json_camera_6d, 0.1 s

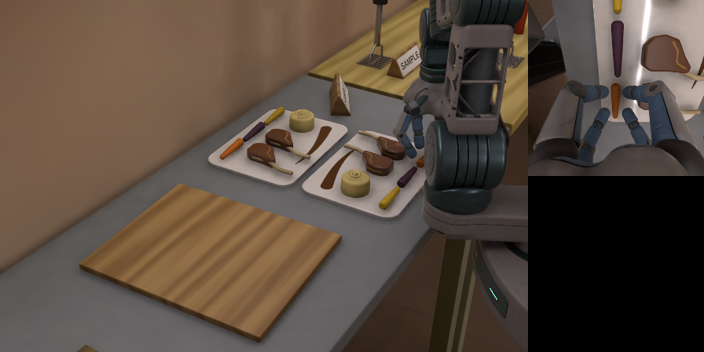R 332 -56 1473, 1 85 53, -21 -51 83, 40, tips 0 -30 158, 29 0 157, 0 29 157, -29 0 157. Base. Camera 772, -1 -85 -53
{"arm": {"position": [0.332, -0.056, 1.473], "rotation": [-0.977, 0.122, -0.177, -0.215, -0.513, 0.831], "gripper": 0.040, "thumb": [0.000, -0.030, 0.158], "index": [0.029, 0.000, 0.157], "middle": [0.000, 0.029, 0.157], "ring": [-0.029, 0.000, 0.157]}, "base": [0.000, 0.000, 0.000]}

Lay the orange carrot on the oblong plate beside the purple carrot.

{"arm": {"position": [0.345, -0.093, 1.472], "rotation": [-0.977, 0.122, -0.177, -0.215, -0.512, 0.832], "gripper": 0.047, "thumb": [0.000, -0.035, 0.157], "index": [0.035, 0.000, 0.157], "middle": [0.000, 0.035, 0.157], "ring": [-0.035, 0.000, 0.157]}, "base": [0.000, 0.000, 0.000]}
